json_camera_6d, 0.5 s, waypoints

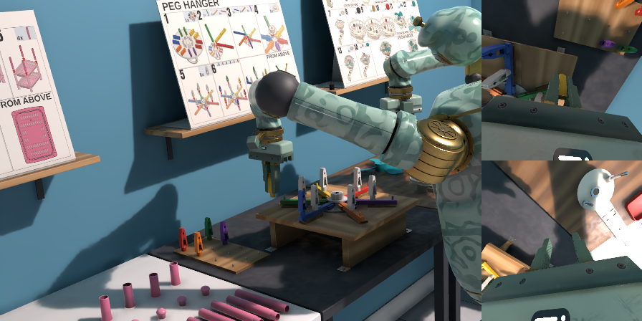R 468 -65 1817, 9 96 26, 97 -14 21, 40. L 79 69 1570, 6 98 21, -71 -11 70, 11. Base. Camera 610, -9 -97 -24
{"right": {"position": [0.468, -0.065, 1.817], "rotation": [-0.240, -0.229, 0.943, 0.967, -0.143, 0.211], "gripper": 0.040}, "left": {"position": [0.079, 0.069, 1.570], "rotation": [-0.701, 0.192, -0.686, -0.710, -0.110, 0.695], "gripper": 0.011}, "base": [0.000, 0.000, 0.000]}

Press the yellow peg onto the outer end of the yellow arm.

{"right": {"position": [0.468, -0.065, 1.817], "rotation": [-0.240, -0.229, 0.944, 0.967, -0.142, 0.211], "gripper": 0.040}, "left": {"position": [0.164, 0.033, 1.658], "rotation": [-0.707, 0.220, -0.672, -0.702, -0.110, 0.703], "gripper": 0.000}, "base": [0.000, 0.000, 0.000]}
